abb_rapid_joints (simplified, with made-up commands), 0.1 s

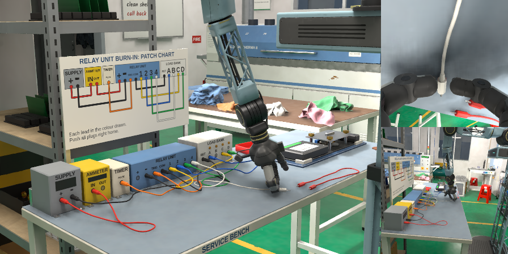R joints -12 82 -16 110 32 1 26, 481 -117 14, -16 -29 -94, 65 -75 12, 14, tips 0 -21 157, 30 121 160, 0 17 159, -30 123 158. Torso joints 848. Base. Camera -629 1091 571, 78 -59 -21, -61 -79 -1
MoveAbsJ [-12.3,81.8,-15.9,109.9,32.2,0.8,26.5], v10, fine, tool0;
g_MoveTo 14.4;
Set_thumb [0.0,-20.8,156.9];
Set_index [30.3,121.2,160.1];
Set_middle [0.0,16.9,158.6];
Set_ring [-30.3,123.1,157.9];
Set_torso [847.9];
Set_base [0.0,0.0,0.0];

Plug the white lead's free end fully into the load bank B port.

MoveAbsJ [-12.1,82.6,-15.6,109.1,32.2,0.4,26.5], v60, fine, tool0;
g_MoveTo 16.3;
Set_thumb [0.0,-20.8,157.9];
Set_index [30.3,124.5,156.7];
Set_middle [0.0,18.5,159.8];
Set_ring [-30.3,124.3,156.7];
